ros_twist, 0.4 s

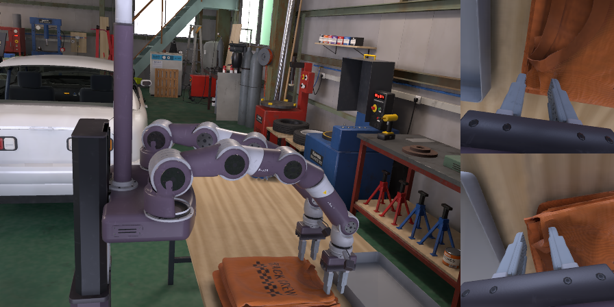R 582 -179 918, -1 0 -100, -100 0 1, 36. L 579 23 918, -2 -1 -100, -100 0 2, 36. Base. Camera -44 -1231 1654, 23 93 -27, 97 -22 7

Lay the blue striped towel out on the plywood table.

right_twist: {linear: {x: 0.049, y: 0.001, z: 0.000}, angular: {x: 0.01, y: -0.15, z: 0.00}}
right_gripper: {position: 0.036}
left_twist: {linear: {x: 0.051, y: 0.000, z: -0.001}, angular: {x: 0.00, y: -0.16, z: 0.00}}
left_gripper: {position: 0.036}
cmd_vel: {linear: {x: 0.000, y: 0.000}, angular: {z: 0.000}}
